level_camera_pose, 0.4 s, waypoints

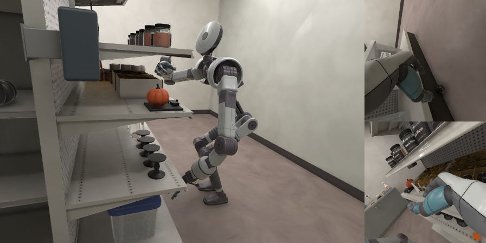R -87 134 1597, 56 44 -70, -76 -7 -65, 60, tips 62 30 150, 30 90 154, 6 130 154. L -18 1080 1511, -52 80 -31, 41 -9 -91, 43, tips 21 -14 154, 21 -101 155, 8 -54 93. Camera 1217, 2 29 96, 100 -7 0
R478534649556544430424493435060t500500500i500500500m500500500 L495770628448580469541491409043t500500500i500500500m500500500

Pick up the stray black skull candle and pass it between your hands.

R478534649556544430424493435059 L493777626448580470541492409037t500495500i500505500
